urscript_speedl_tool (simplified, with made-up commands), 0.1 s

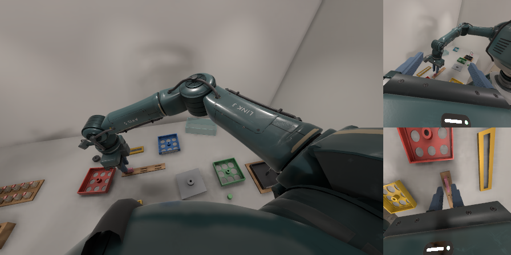R -264 474 262, 0 100 0, -21 0 98, 20. L -422 203 40, 72 7 69, 69 7 -72, 110. Base. Head -25 45. Camera 534, 0 71 71, 100 0 0

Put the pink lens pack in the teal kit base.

right: speedl(in_tool([-0.010, 0.000, 0.050, 0.00, 0.00, 0.00]), a=5)
right: rq_move(208)
left: speedl(in_tool([0.000, 0.000, 0.000, 0.00, 0.00, 0.00]), a=5)
left: rq_move(0)
set_base([0.000, 0.000, 0.00])
set_head([0.00, 0.00])
